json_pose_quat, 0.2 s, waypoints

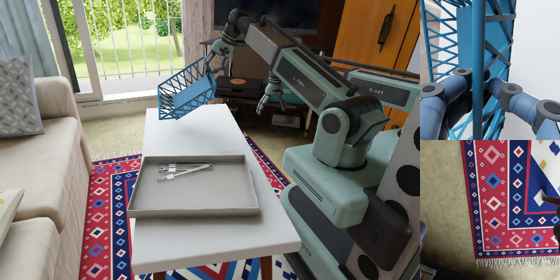R 668 30 415, 0 0 -100, 0 100 0, 126, tips 0 -75 146, 12 74 147, -12 74 147. L 633 378 657, 27 38 -89, -6 -91 -40, 0, tips 0 6 143, 12 -8 147, -12 -7 147. Camera -463 733 991, 82 -26 -51, -31 -95 0
{"right": {"position": [0.668, 0.030, 0.415], "rotation": [0.000, 0.000, 1.000, 0.001], "gripper": 0.126, "thumb": [0.000, -0.075, 0.146], "index": [0.012, 0.074, 0.147], "middle": [-0.012, 0.074, 0.147]}, "left": {"position": [0.633, 0.378, 0.657], "rotation": [0.201, -0.970, 0.055, -0.129], "gripper": 0.000, "thumb": [0.000, 0.006, 0.143], "index": [0.012, -0.008, 0.147], "middle": [-0.012, -0.007, 0.147]}}

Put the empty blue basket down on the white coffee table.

{"left": {"position": [0.634, 0.366, 0.609], "rotation": [0.299, -0.934, 0.114, -0.160], "thumb": [0.000, -0.020, 0.127], "index": [0.012, 0.020, 0.130], "middle": [-0.012, 0.019, 0.130]}}
